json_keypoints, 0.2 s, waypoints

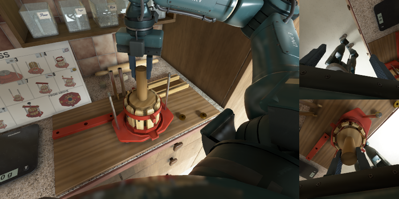R 386 -246 1173, 1 1 -100, -73 -68 -1, 34. L 282 281 1244, 0 0 -100, 65 -76 0, 110. Base. Head -38 45. Camera 94 -50 1410, 56 -44 -70, -61 -79 0
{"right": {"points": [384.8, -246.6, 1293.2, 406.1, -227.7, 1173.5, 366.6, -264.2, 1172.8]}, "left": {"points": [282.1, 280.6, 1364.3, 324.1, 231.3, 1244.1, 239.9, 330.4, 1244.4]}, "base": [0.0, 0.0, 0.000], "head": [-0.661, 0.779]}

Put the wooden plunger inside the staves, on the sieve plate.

{"right": {"points": [384.9, -246.6, 1259.2, 393.7, -239.2, 1139.3, 379.0, -252.7, 1139.1]}, "left": {"points": [282.1, 280.7, 1364.2, 324.0, 231.3, 1244.1, 239.9, 330.4, 1244.4]}}
